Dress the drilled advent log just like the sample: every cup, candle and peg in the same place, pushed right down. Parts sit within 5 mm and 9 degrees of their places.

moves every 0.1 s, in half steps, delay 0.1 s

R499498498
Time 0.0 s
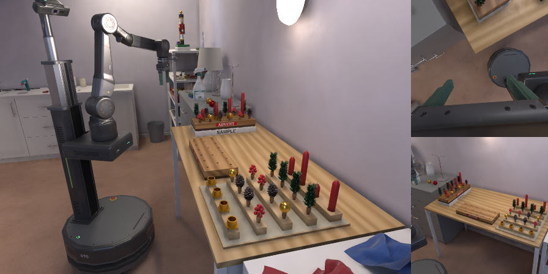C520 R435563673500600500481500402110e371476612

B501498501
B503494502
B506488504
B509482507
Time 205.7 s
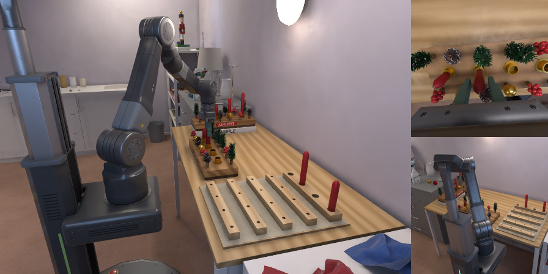C520 R504609552500600500522500402034e458490498

R499448497
R502436496
R510426485
R520424470
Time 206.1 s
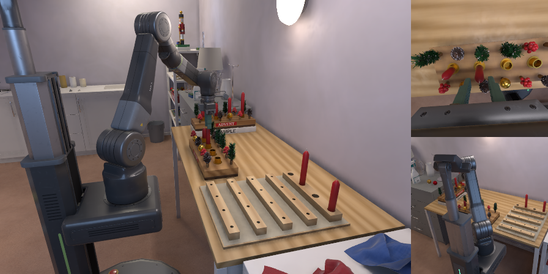C520 R505596551500600500522500402034e455486492

R538440445
R556462425
R566482412
R567494411
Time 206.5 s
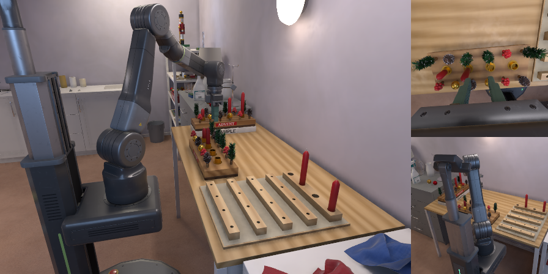C520 R516587537500600500522500402034e456483482

R565500410
R566500408
R566500408
R568500409
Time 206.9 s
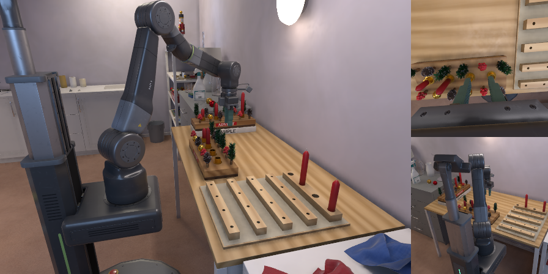C520 R530587518499600500522501402034e462482476

R567500411
R565500410
R565500410
R565500410
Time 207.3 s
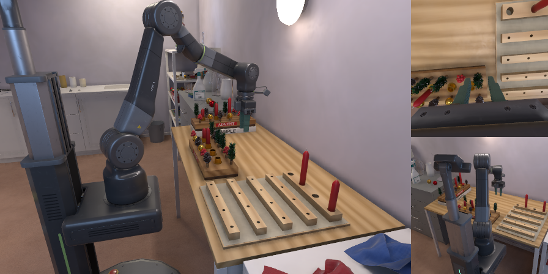C520 R545587499499600500522501403034e469483470

R567500411
R565500410
R565502410
R565500410
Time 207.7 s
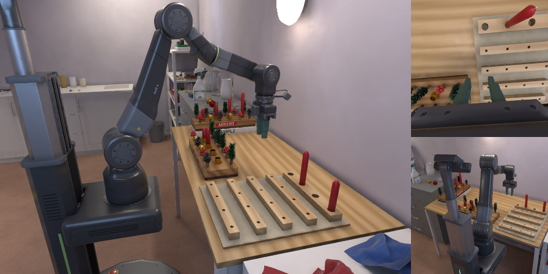C520 R559588479499600500522501403034e479486465

R565500410
R564500411
R566500412
R567500411
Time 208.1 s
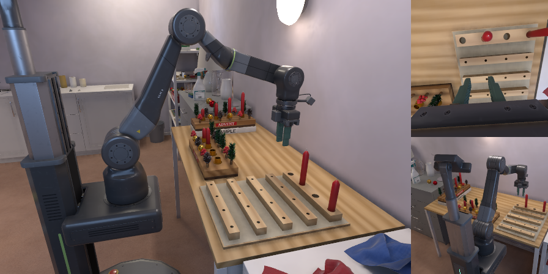C520 R574588460499600500522501403034e489491459

R565500410
R564500411
R566500412
R564502413
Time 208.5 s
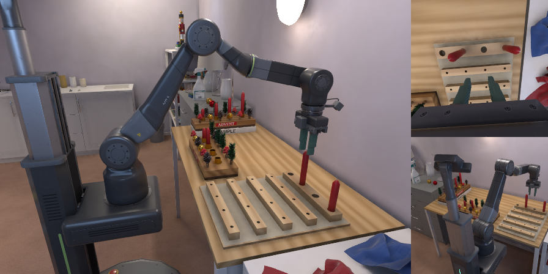C520 R589588441499600500522500402034e501500451

R558510420
R551518429
R540530446
R528536462
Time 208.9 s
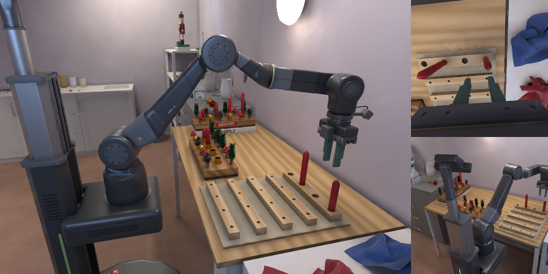C520 R600592426499600500522501402034e512510444

R514534480
R504526491
R500512500
R497504501
